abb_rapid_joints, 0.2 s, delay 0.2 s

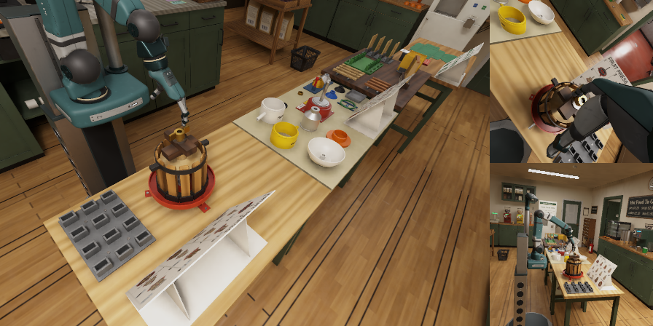R joints -13 -8 125 46 0, 407 94 1112, -33 -8 -94, 92 21 -34, 96, tips 15 -12 123, 21 108 123, 8 119 122. Torso joints 649. Base. Camera 989 -292 1585, -39 59 -71, 75 65 13
MoveAbsJ [-12.7,-7.7,124.8,46.0,-0.2], vmax, fine, tool0;
g_MoveTo 96.0;
Set_thumb [15.2,-12.4,122.9];
Set_index [21.3,108.4,122.8];
Set_middle [7.8,118.9,121.9];
Set_torso [649.0];
Set_base [0.0,0.0,0.0];

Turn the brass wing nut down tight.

MoveAbsJ [-9.4,-13.2,115.9,60.5,0.0], vmax, fine, tool0;
Set_thumb [15.2,-12.5,123.0];
Set_index [21.3,105.8,123.7];
Set_middle [3.9,108.5,125.0];
Set_base [0.1,0.0,0.0];
